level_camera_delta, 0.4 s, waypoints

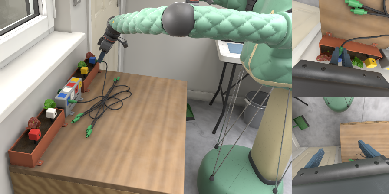R 245 408 1398, 0 100 0, 4 0 -100, 110. L -190 610 1373, -37 93 5, -14 0 -99, 12. Camera 710, 4 51 86, 100 -8 0

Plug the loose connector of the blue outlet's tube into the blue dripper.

R500500499 L486500502500500501488
